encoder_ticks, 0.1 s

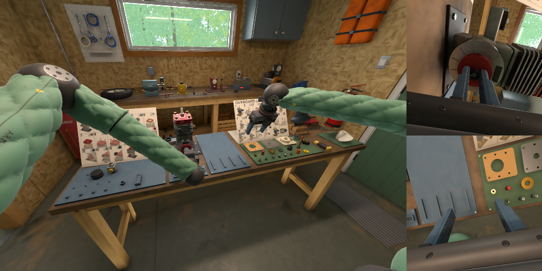R joints 121 77 -111 124 -94 80 -133, 662 -438 193, 35 0 -94, -1 -100 0, 70. L joints 111 4 -133 117 17 -94 -135, 757 -97 61, 99 0 -13, 13 -4 99, 17. Torso joints 523. Base. Camera 147 -29 517, 84 -22 -50, -26 -97 0
3427,2929,785,3456,976,2958,530,70,3307,2098,530,3375,2243,983,512,17,523,0,0,2048

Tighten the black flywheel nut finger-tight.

3428,2927,786,3456,976,2958,531,70,3354,2055,484,3378,2279,1015,389,13,523,0,0,2048
